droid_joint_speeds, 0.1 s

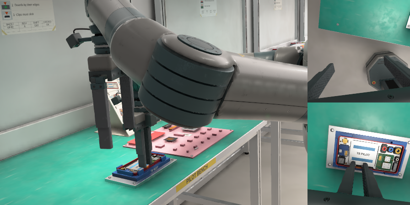R joints 88 19 -86 97 88 -93 97, 591 -28 39, 0 0 -100, -33 -94 0, 19. L joints 111 55 -84 108 -71 107 -123, 529 322 246, 0 0 -100, 0 -100 0, 128. Torso joints 586. Camera 233 1052 476, 27 -94 -22, -96 -27 -7

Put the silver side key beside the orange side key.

[0.07, 0.04, 0.05, 0.05, 0.08, -0.07, 0.01, 0.85, 0.00, 0.00, 0.00, 0.00, 0.00, 0.00, 0.00, 0.00, 0.000]
